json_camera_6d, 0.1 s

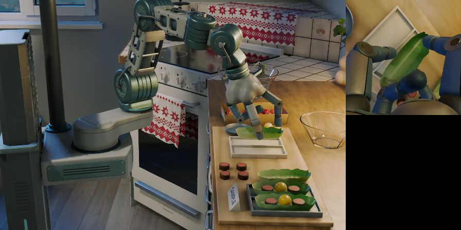R 230 37 1345, 35 88 31, 0 33 -94, 46, tips 0 -30 157, 58 0 157, 0 35 159, 23 0 98. Base. Camera 566, 0 -94 -33
{"arm": {"position": [0.230, 0.037, 1.345], "rotation": [0.937, -0.329, -0.117, -0.001, 0.330, -0.944], "gripper": 0.046, "thumb": [0.000, -0.030, 0.157], "index": [0.058, 0.000, 0.157], "middle": [0.000, 0.035, 0.159], "ring": [0.023, 0.000, 0.098]}, "base": [0.000, 0.000, 0.000]}

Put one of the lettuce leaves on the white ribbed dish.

{"arm": {"position": [0.222, 0.025, 1.384], "rotation": [0.939, -0.308, -0.153, -0.045, 0.332, -0.942], "gripper": 0.043, "thumb": [0.000, -0.029, 0.158], "index": [0.058, 0.000, 0.157], "middle": [0.000, 0.034, 0.158], "ring": [0.023, 0.000, 0.098]}, "base": [0.000, 0.000, 0.000]}
